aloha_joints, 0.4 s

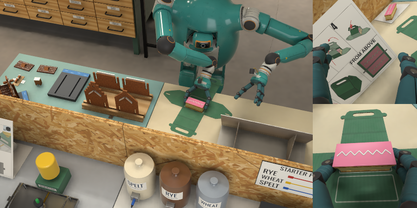R joints 109 11 -108 111 -133 97 55, 426 30 875, 78 -17 -60, -22 -98 -1, 96, tips 0 -58 146, 12 55 147, -12 55 147. L joints 12 78 4 132 56 -40 85, 495 284 1049, 82 -38 -42, -56 -64 -52, 126, tips 0 75 145, 12 -74 147, -12 -74 147. Torso joints 467. Base. Camera 1787 209 2454, -63 -18 -76, -25 97 -3
[0.214, 1.361, 0.073, 2.297, 0.974, -0.706, 1.479, 1.00, 0.000, 0.075, 0.145, 0.012, -0.074, 0.147, -0.012, -0.074, 0.147, 1.903, 0.192, -1.890, 1.934, -2.329, 1.699, 0.967, 0.76, 0.000, -0.058, 0.146, 0.012, 0.055, 0.147, -0.012, 0.055, 0.147, 0.467, 0.000, 0.000, 0.000]

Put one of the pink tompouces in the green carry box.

[0.214, 1.361, 0.074, 2.298, 0.975, -0.706, 1.479, 1.00, 0.000, 0.075, 0.145, 0.012, -0.074, 0.147, -0.012, -0.074, 0.147, 1.904, 0.193, -1.890, 1.934, -2.330, 1.698, 0.967, 0.99, 0.000, -0.076, 0.145, 0.012, 0.070, 0.147, -0.012, 0.073, 0.147, 0.467, 0.000, 0.000, 0.000]
